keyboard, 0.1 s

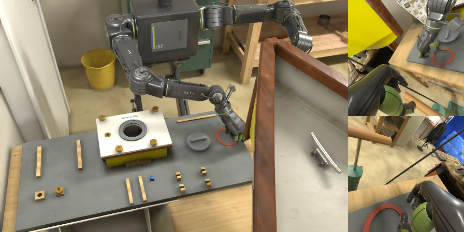R 264 1047 935, 1 100 0, 81 -1 -59, 13, tips 17 27 106, 17 67 107, 6 44 74, -10 40 66, -21 39 60. L 443 904 1040, 0 100 -1, 38 1 93, 22, tips 15 -21 124, 15 -73 125, 7 -43 74, -10 -40 66, -21 -39 60. Base. Camera 1095, 1 70 71, 100 -1 0

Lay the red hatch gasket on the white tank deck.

R> d2 f7 w1 L> x1
